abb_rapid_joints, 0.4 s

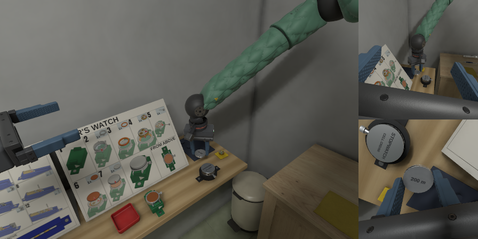R joints 95 29 -127 104 -95 56 -67, 711 -90 65, 0 0 -100, 61 79 0, 46. L joints 3 34 17 131 -71 69 -51, 578 289 412, 33 -94 -7, -93 -31 -20, 110. Torso joints 838. Camera 162 190 588, 81 -30 -51, -41 -91 -11
T_ROB_R: MoveAbsJ [95.3,29.0,-126.6,104.0,-94.6,55.8,-67.0], vmax, fine, tool0;
T_ROB_R: g_MoveTo 45.6;
T_ROB_L: MoveAbsJ [3.5,34.2,16.5,130.5,-71.5,69.4,-51.2], vmax, fine, tool0;
T_ROB_L: g_MoveTo 110.0;
Set_torso [837.9];

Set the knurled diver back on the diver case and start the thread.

T_ROB_R: MoveAbsJ [96.1,25.9,-125.9,109.5,-96.7,56.9,-75.1], vmax, fine, tool0;
T_ROB_R: g_MoveTo 35.1;
T_ROB_L: MoveAbsJ [3.6,34.2,16.4,130.5,-71.5,69.3,-51.1], vmax, fine, tool0;
